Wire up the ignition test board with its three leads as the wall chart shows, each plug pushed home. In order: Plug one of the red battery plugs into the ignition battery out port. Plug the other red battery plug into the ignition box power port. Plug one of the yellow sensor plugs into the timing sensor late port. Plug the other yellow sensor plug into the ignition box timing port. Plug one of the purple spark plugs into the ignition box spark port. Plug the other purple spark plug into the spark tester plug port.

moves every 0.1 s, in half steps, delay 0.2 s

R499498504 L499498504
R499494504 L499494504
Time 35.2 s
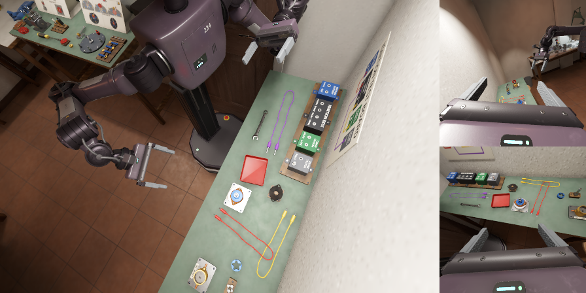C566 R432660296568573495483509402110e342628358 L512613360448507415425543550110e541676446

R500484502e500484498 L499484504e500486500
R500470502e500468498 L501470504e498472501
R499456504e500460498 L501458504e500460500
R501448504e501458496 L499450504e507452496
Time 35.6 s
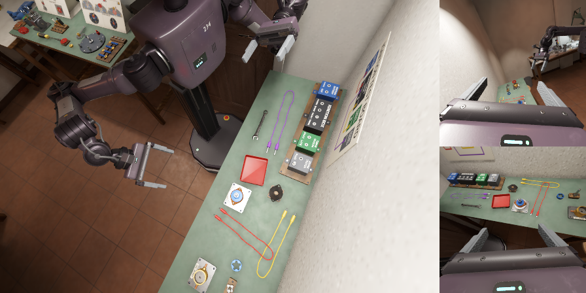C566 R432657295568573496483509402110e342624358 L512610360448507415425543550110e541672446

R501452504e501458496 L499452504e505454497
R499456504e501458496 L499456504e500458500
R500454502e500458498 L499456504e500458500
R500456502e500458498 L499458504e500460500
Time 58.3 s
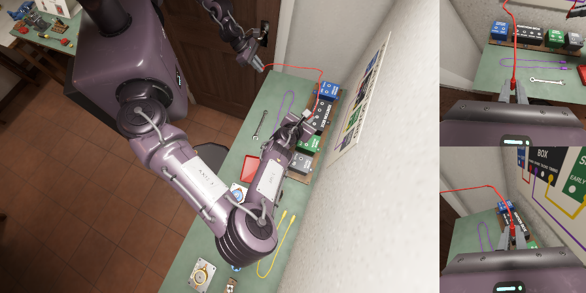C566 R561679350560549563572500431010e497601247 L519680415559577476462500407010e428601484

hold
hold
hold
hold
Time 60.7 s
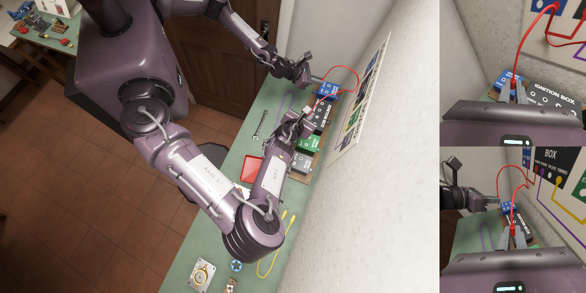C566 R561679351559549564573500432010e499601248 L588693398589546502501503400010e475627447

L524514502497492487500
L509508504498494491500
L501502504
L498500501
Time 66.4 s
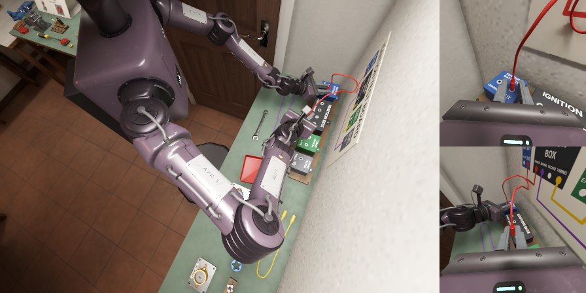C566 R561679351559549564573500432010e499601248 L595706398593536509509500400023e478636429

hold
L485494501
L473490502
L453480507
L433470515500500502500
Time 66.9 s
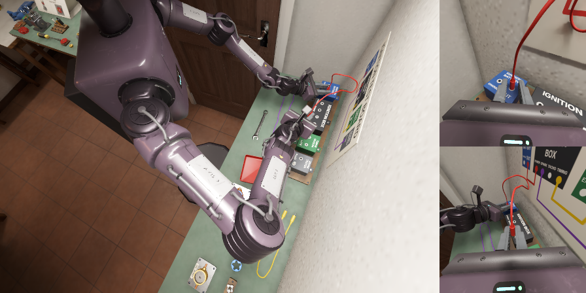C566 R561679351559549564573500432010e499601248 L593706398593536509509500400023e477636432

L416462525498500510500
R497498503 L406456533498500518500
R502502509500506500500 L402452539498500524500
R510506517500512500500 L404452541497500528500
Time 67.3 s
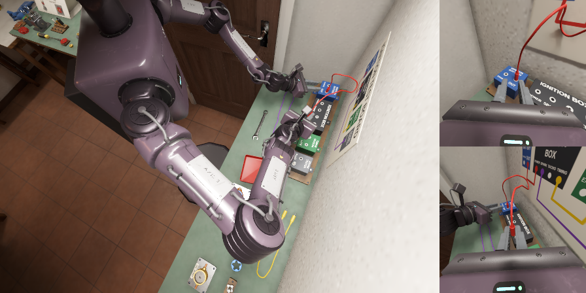C566 R561679351559549564573500432010e499601248 L578699401591541509509500400023e469630452

R520512529499520498500 L405452545497500530500e432458580
R529518542499526496500 L405454545497500532500
R538520556501532496500 L403454545497500532500
R542522565501538496500 L403456545497502532500
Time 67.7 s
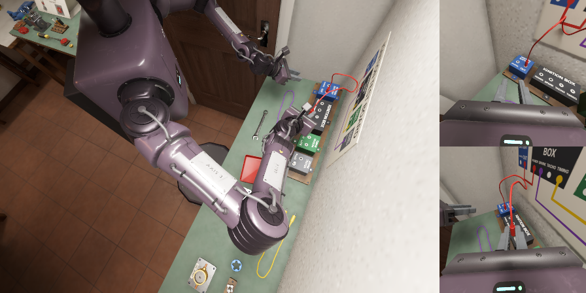C566 R565681356567549557565499424010e505606256 L557689410580560508509500400023e454622470

R547524573501544494500 L412458541497500528500
R552528576502548490500 L426466534498498524500
R549530569503548488500 L454482520498500516500
R544532556505546489500 L482492508500500508500
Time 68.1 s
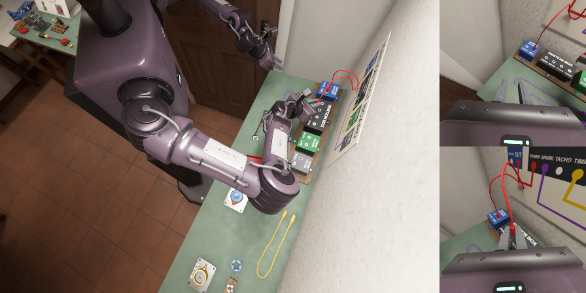C566 R575687371582545535540498408010e513619280 L537679419566575506509500400023e443616478

R535532533505540489500 L494498501
R523528514504532491500
R514520501501522494500
R507512497501512496500
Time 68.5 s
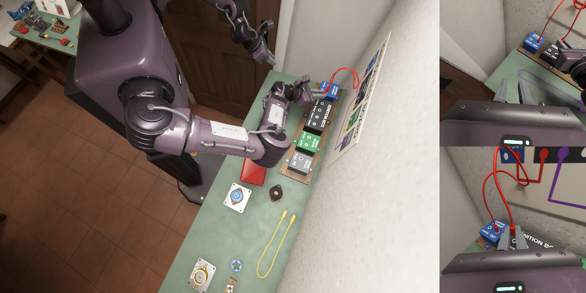C566 R585694382593537507508499400010e510630305 L533678421562579505509500400023e442615478

hold
R499500496500502498500
hold
hold
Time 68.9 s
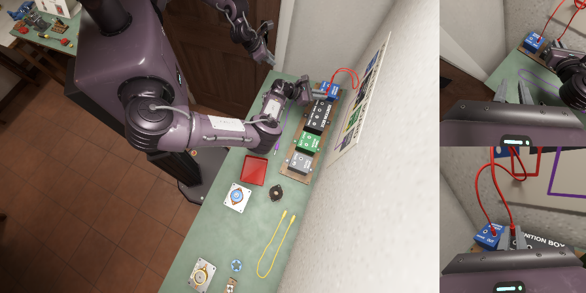C566 R586697382594535500500500400010e508632310 L533678421561579505509500400023e442615478

L498498500
hold
R499496496
hold
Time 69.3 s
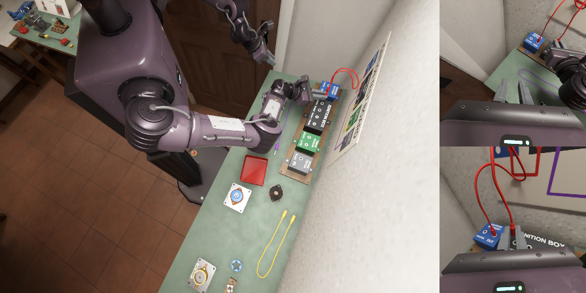C566 R586697382594534500500500400010e508632310 L533678421561579505509500400023e442615478

hold
hold
R499504496
R499510494
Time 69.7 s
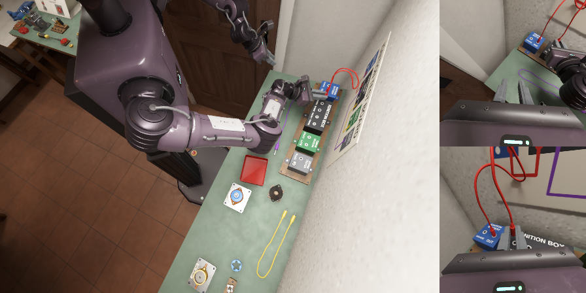C566 R586697382594534500500500400010e508632310 L533678421561579505509500400023e442615478

R499516496
R499518498
R499518498
R499516498
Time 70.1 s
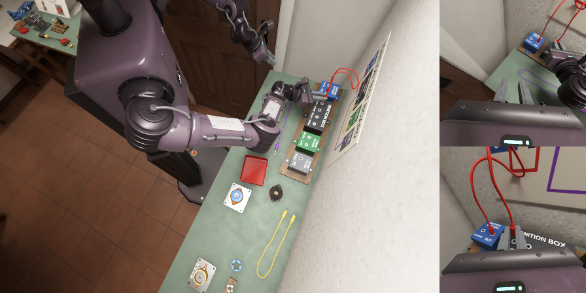C566 R587700382594534500500500400010e507633312 L533678421561579505509500400023e442615478

R497514497
R497510495
R499508498
R499508498501500502500
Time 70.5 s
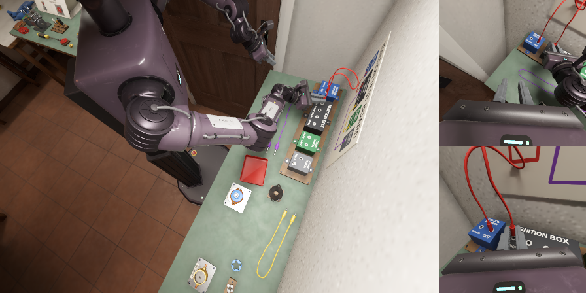C566 R587704382594534500500500400010e506635313 L533678421561579505509500400023e442615478

R497508497
R497510497
R497510497
hold
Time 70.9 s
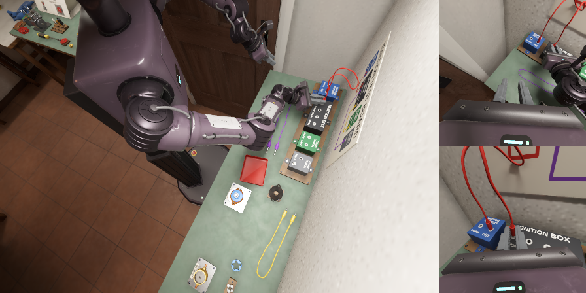C566 R587705382594534500500501400010e505635314 L533678421561579505509500400023e442615478

hold
R499518496497498503500
R499528496495496505500
R499536496494496507500
R499544496493498511500
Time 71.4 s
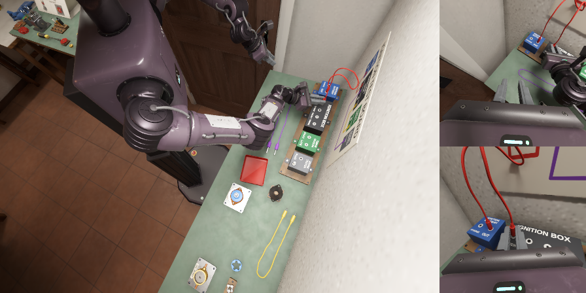C566 R587705382594533500500500400010e504636315 L533678421562579505509500400023e442615478

R501546494
R501544494
R499540494
hold
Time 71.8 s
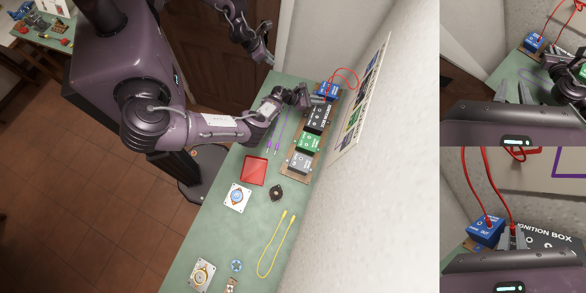C566 R587707382594533500500498400010e503637318 L532677421562579506509500400023e443615478

hold
R499532496497498512500
R497524495500498510500
R497516495500500508500
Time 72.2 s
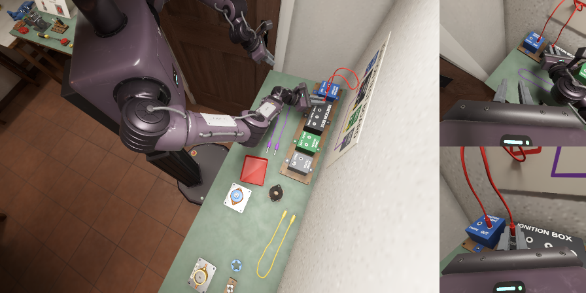C566 R587707382594533500500498400010e503637318 L532677421562579505509500400023e443615478

R497508495501500506500
R497504495501500504500
R497500495
R497496495501500502500
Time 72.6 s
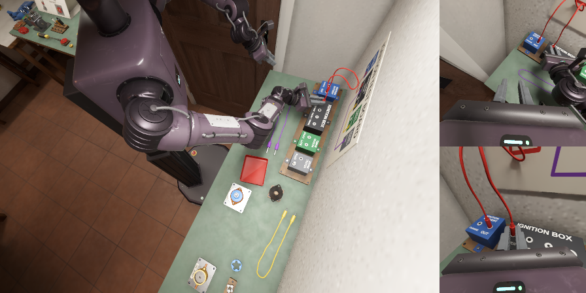C566 R587707382594534500500499400010e504636315 L533678421561579505509500400023e443615478

R497494495502502500500
R497492497
hold
hold
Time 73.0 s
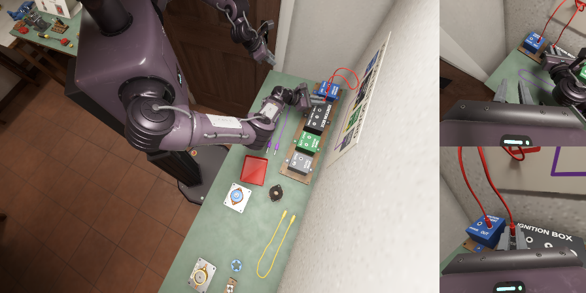C566 R587707382594534500500500400010e504636315 L533678421561579505509500400023e442615478

R497494497502500499513
R497496497
hold
hold
hold
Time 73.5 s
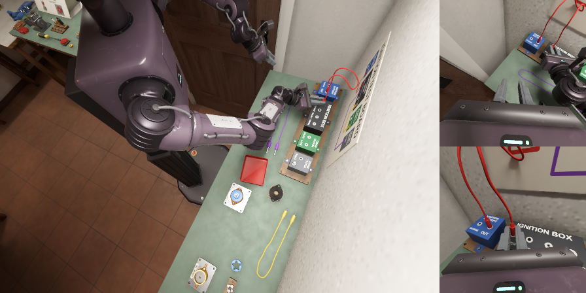C566 R587707382594534500500501400010e504636315 L533678421561579505509500400023e442615478

R495500495
hold
hold
hold
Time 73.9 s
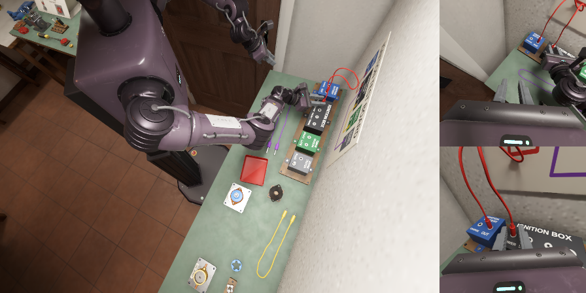C566 R587706382594534500500501400023e504636315 L533678421561579505509500400023e442615478

hold
R486494497
R474488496
R456476487
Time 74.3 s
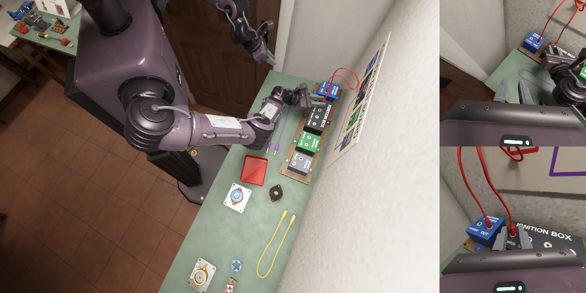C566 R586706382594534500500501400023e505636314 L533678421561579505509500400023e442615478

R438466477500500502500
R422458463500500508500
R415452453500500516500
R414448445499500522500
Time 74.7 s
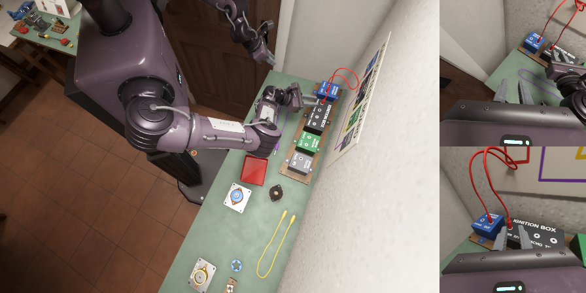C566 R573700377593537500500501400023e510631303 L533678421561579505509500400023e442615478

R415446441498502524500
R418446439500502525500
R418448439500500525500
R425452443499500522500
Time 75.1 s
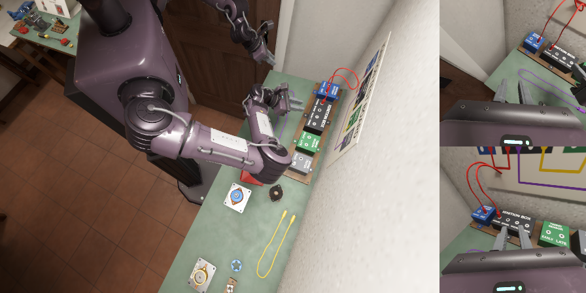C566 R554689365584554500500500400023e510626282 L533678421561579505509500400023e442615478

R434458449499500520500
R446466460500500518500
R456474469499502514500
R470482480498502508500
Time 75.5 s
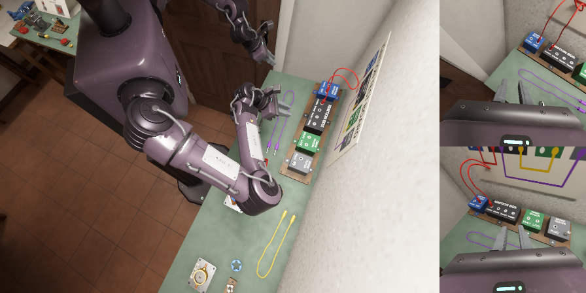C566 R539679354574567500500500400023e500630266 L533678421561579505509500400023e442615478

R482490490499500504500
R491496496
hold
hold
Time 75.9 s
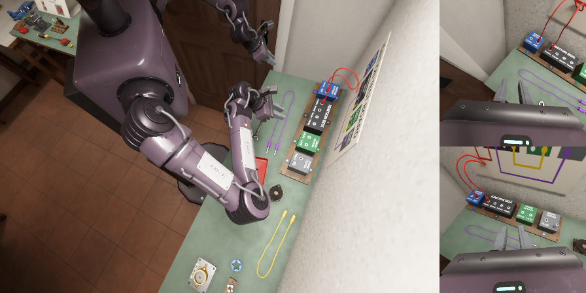C566 R535677352571570500500500400023e496632263 L533678421561579505509500400023e442615478

hold
hold
R496500499
hold
hold
R498500500
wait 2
B499499497
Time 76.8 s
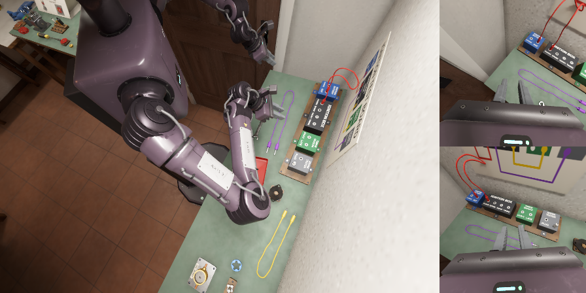C566 R535677352571570500500499400023e497631263 L533678421561579505509500400023e442615478

B498495488
B496489476
B493483463
B490478452
R496498491502500500500 B488474443
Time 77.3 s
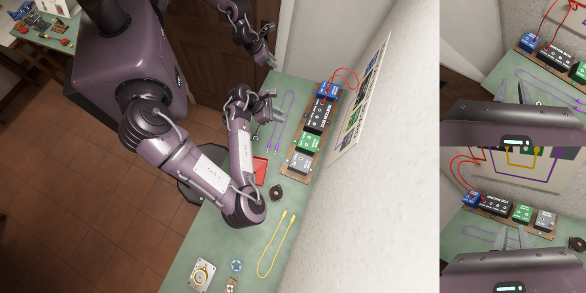C566 R534677344571570496495499400023e490631253 L536678413562579502504499400023e450615471

B486471436
B485469431
B484468427
B484468425
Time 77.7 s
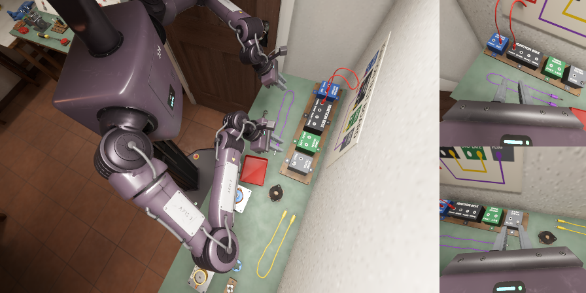C566 R527677308569570483477500403023e465632227 L542678376561579491486500401023e469615449

B485469427
B486470431
B487472436
B488475443
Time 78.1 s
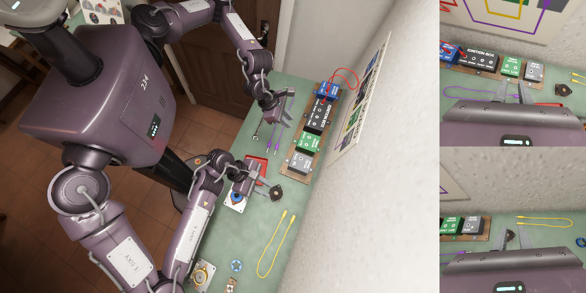C566 R511677269564570468455500411023e432632204 L540678332557579478464500407023e486615420

B490479453
B493484464
B495489476
R503500507 B498495489
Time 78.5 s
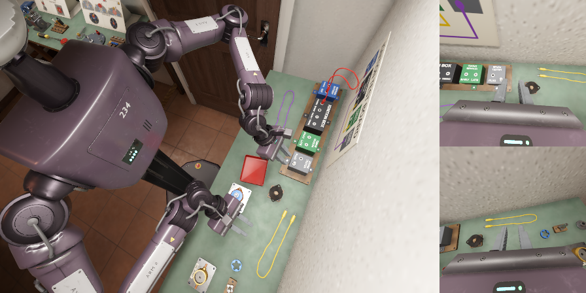C566 R492677243558570458441500419023e408632194 L532678300553579469449500414023e493615399

hold
hold
hold
hold
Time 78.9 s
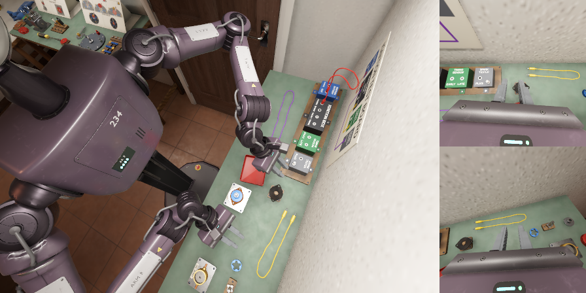C566 R489677239556570456439500421023e405632193 L530678295552579467446500416023e493615396

L493496496500500500500
hold
L498498500
hold
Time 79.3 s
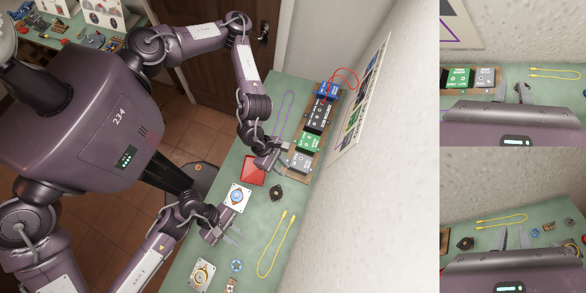C566 R489677240556570456439500421023e405632192 L530678296552579467446500416023e493615396

hold
R495500503502500499500 L500500500498492501500
R490504506505498495500 L502504499493484503500
R486508509511498490500 L507508496486470505500
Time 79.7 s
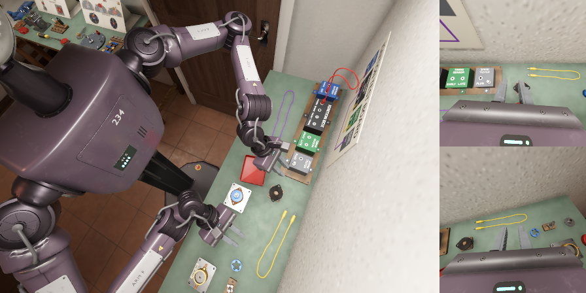C566 R489677240556570456439500421023e404632192 L531678296552579467447499415023e493615395

R485510513518498486500 L511510496480456508500
R486514517523498483500 L515512497473446508500
R489516520525498483500 L516512500469440509500
R495516521526498484500 L516510502465436508500
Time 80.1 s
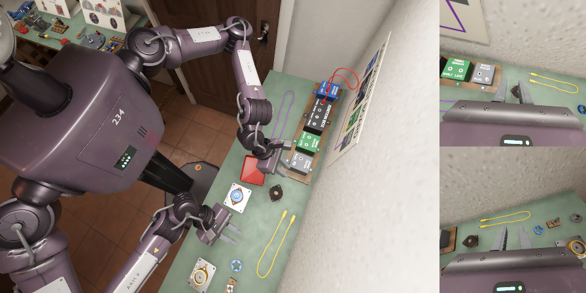C566 R487679242563569464440513421023e402627189 L533680295556578472472486405023e493620392

R499516520526498484500 L515508506466436506500
R504516519528498486500 L517506508464438506500
R508518518529500488500 L517504508462438505500
R515518516529502488500 L514502511462438505500
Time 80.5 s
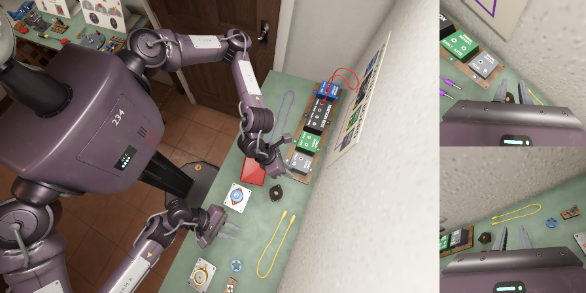C566 R487683246572567479444536425023e396626188 L537682296563575481519461410023e491627389

R521516517531502491500 L513500513462440503500
R525516514532502493500 L515500516460440503500
R530516513532502495500 L514498518460440503500
R534516514531504497500 L512494517459440501500
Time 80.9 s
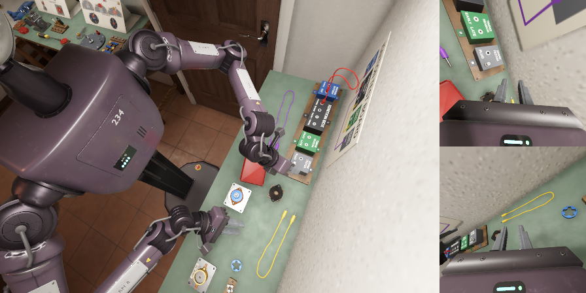C566 R492687249576564494447557437023e391629189 L541683298567573490557440443023e486635387

R536516515533506500500 L512494519459440501500
R540516514534506502500 L511492521459442501500
R543514510535506506500 L511492523459442499500
R545516511537508509500 L511490523459442499500
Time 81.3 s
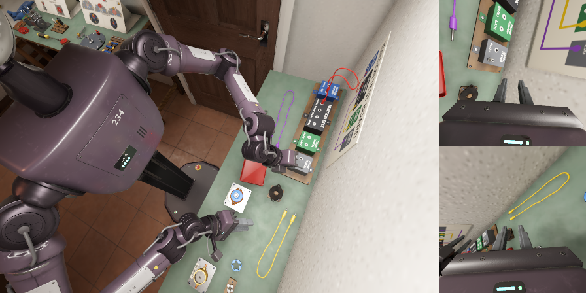C566 R500691252577563507446571455023e393633191 L544683302569573499572431496023e480642386

R545516511537510511500 L511490525459442499500
R545516511536512513500 L510490527459440499500
R545516509535512517500 L510488527459440499500
R543518508536512521500 L510488527462442497500
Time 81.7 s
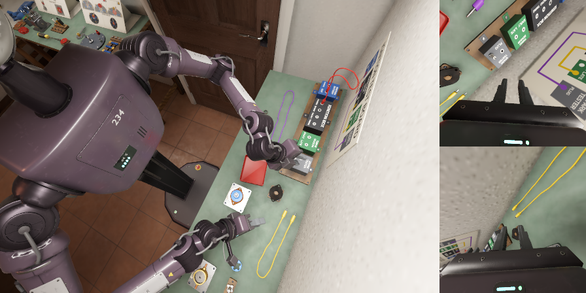C566 R510695254573565520438576480023e399637195 L547681307568573507562438549023e475646386

R543518508538516523500 L510490527462440497500
R541520508535518527500 L510490527461440499500
R537520507534518531500 L508490527463440499500
R533520508535520535500 L510490527466438498500
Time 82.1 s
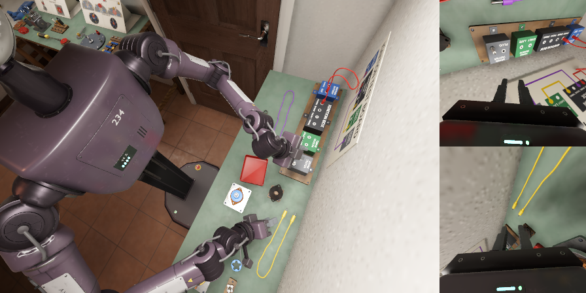C566 R520700256565569531426566508023e409640201 L550679313564576515529459586023e471650383

R527520508532522536500 L511492525466438498500
R521518507528522537500 L509492523469440499500
R513518507526522539500 L506494520473446500500
R505514505521520534500 L505496514480456499500
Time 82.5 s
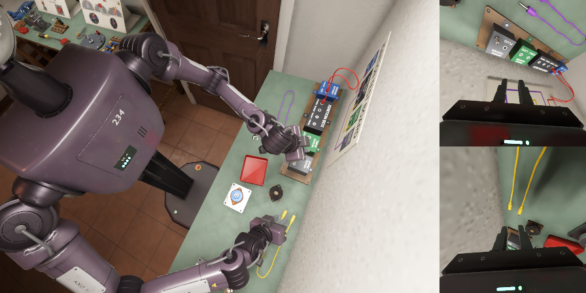C566 R528704258551576540415539535023e422641209 L552677319555580522484485597023e471652378

R499510504514516528500 L504498511485466501500
R498506501508510518500 L501496506490476500500
R498502501504506511500 L499498504494486501500
L498498501498494500500
